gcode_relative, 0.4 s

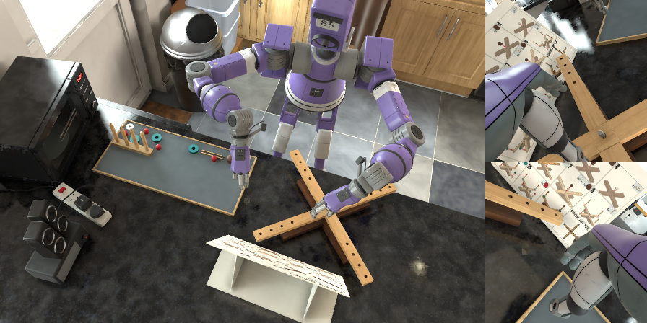R 538 -218 133, -1 0 -100, 98 18 -1, 55, tips 15 12 124, 24 82 126, 6 82 126, -10 40 66. L 612 92 142, -4 -4 -100, -51 86 -2, 96, tips 15 12 123, 24 -106 124, 6 -106 126, -10 -40 66. Base. Camera 1290 -84 1345, -56 -10 -82, -19 98 1

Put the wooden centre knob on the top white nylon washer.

T1 G91 G1 X0.0 Y0.0 Z0.0 A0.0 B0.0 C0.0 S54.8
M100 (base) -4.3 -50.2 -3.5
